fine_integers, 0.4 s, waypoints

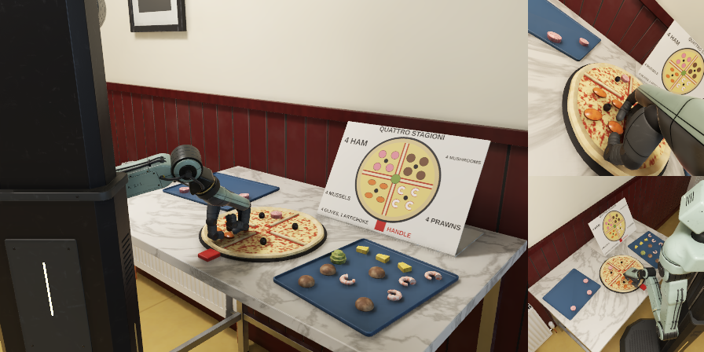R 213 -285 873, 0 0 -100, 65 -76 0, 15, tips 22 32 129, 23 80 130, 8 52 81, -13 49 72. Base. Camera -917 -423 1390, 96 4 -29, 3 -100 -1
21317,-28536,87306,29421,10970,1,1479,2199,3200,12863,2321,7954,13039,811,5223,8101,-1343,4927,7152,0,0,0

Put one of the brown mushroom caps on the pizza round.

20234,-29453,90487,29438,11053,16,2786,2194,2307,12960,2203,8917,13045,811,5182,8796,-1343,4800,7890,-31,7,4
